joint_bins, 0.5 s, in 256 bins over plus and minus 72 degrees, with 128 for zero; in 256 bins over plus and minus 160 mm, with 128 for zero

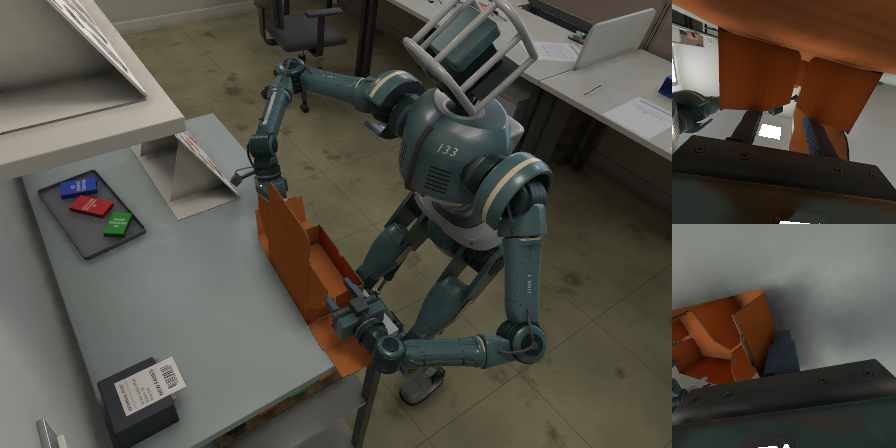R joints 82 67 -94 115 97 -62 49, 412 -216 42, 7 40 -92, -8 -91 -40, 0. L joints 24 40 -33 94 130 -66 96, 422 88 77, -6 -100 -7, 100 -6 0, 54. Torso joints 326. Base. Camera 877 647 983, -44 -57 -70, -82 56 7

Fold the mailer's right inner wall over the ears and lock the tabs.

147 104 124 145 97 109 180 0 128 128 128 128 128 128 128 126 127 128 128 128
